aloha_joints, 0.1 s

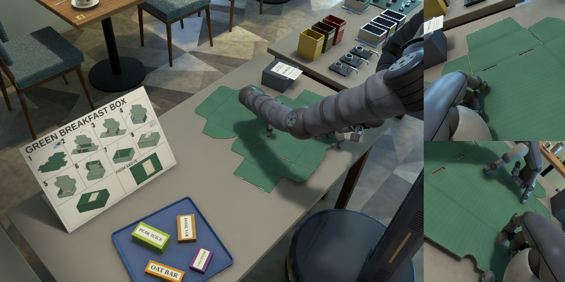R joints 25 27 -106 109 -23 -87 106, 263 -49 9, 9 0 -100, 100 1 9, 26, tips 18 19 107, 16 75 108, 6 44 74, -10 40 66, -22 39 60. L joints 39 1 -51 41 76 -70 -67, 456 -28 12, -33 0 -95, 0 100 0, 75, tips 14 15 122, 14 -107 123, 6 -44 75, -10 -40 66, -22 -39 60. Torso joints 837. Base. Camera 39 1020 1071, 39 -57 -72, -82 -57 0
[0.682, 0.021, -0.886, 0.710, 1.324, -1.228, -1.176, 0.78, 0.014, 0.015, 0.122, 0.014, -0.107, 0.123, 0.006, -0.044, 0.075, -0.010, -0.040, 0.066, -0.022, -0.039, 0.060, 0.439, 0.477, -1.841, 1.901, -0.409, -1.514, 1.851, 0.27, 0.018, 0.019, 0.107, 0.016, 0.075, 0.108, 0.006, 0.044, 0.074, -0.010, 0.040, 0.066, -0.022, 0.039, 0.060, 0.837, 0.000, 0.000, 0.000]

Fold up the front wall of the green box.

[0.693, -0.014, -0.878, 0.591, 1.339, -1.214, -1.258, 0.62, 0.004, -0.012, 0.126, 0.013, -0.091, 0.127, 0.006, -0.044, 0.075, -0.010, -0.040, 0.066, -0.021, -0.039, 0.060, 0.454, 0.478, -1.826, 1.895, -0.392, -1.502, 1.844, 0.11, 0.018, 0.025, 0.103, 0.016, 0.075, 0.107, 0.006, 0.044, 0.075, -0.010, 0.040, 0.066, -0.021, 0.039, 0.060, 0.835, 0.000, 0.000, 0.000]
